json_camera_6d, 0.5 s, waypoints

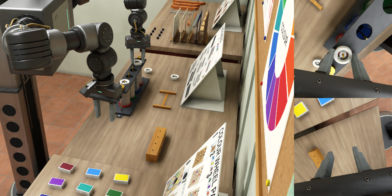R -141 60 1201, -2 85 52, -93 -21 32, 44. L -45 -178 1680, -2 85 52, -97 10 -21, 39. Base. Camera 860, 2 -85 -52
{"right": {"position": [-0.141, 0.060, 1.201], "rotation": [-0.379, 0.478, -0.793, -0.925, -0.210, 0.316], "gripper": 0.044}, "left": {"position": [-0.045, -0.178, 1.680], "rotation": [0.233, 0.508, -0.829, -0.972, 0.104, -0.209], "gripper": 0.039}, "base": [0.000, 0.000, 0.000]}

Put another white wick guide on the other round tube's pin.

{"right": {"position": [-0.141, 0.060, 1.201], "rotation": [-0.379, 0.477, -0.793, -0.925, -0.210, 0.316], "gripper": 0.044}, "left": {"position": [-0.045, -0.173, 1.683], "rotation": [0.233, 0.508, -0.829, -0.972, 0.105, -0.209], "gripper": 0.058}, "base": [0.000, 0.000, 0.000]}
